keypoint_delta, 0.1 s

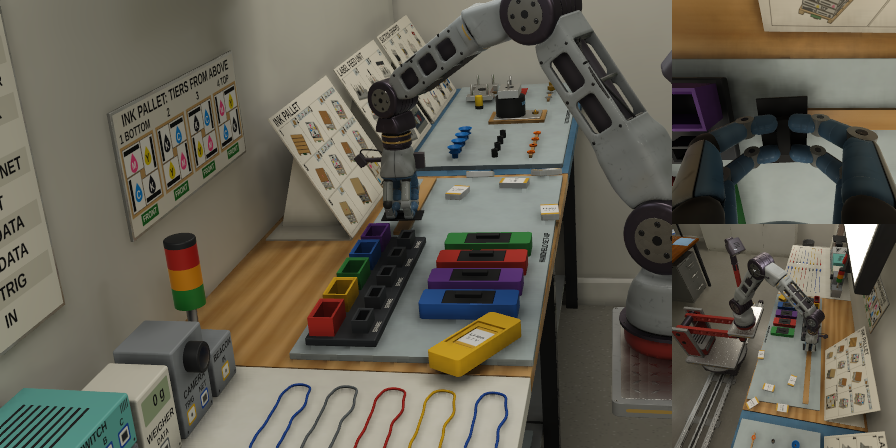R 68 662 1892, 0 100 0, 24 0 97, 10, tips 18 -14 130, 18 12 130, -18 13 130, -18 -12 130. Base. Camera 1506, -4 33 94, 99 11 0

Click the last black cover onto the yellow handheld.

R506466453505500509495500491t500504498i500493496m500492496r500508496 B500500500
